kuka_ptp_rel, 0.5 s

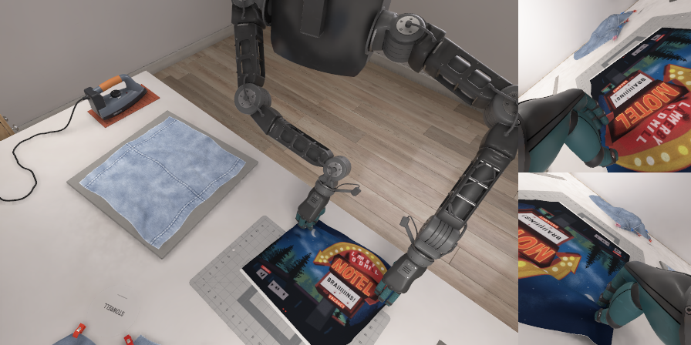R joints 42 -17 -87 61 5 -89 100, 429 199 16, 0 0 -100, 95 -30 0, 1, tips 16 35 125, 22 50 125, 4 51 126, -13 47 122. L joints 64 75 -100 86 93 -19 -12, 519 472 41, -2 1 -100, -95 31 2, 43, tips 15 -18 124, 21 -76 125, 4 -76 125, -13 -76 122. Torso joints 454. Base. Camera 1017 331 986, -56 -31 -77, -49 87 1

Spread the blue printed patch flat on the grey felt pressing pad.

R: GRIP(0.0)
L: PTP_REL {A1 -2.53, A2 1.66, A3 -0.63, A4 1.90, A5 -0.34, A6 4.12, A7 -0.21}
L: GRIP(43.7)
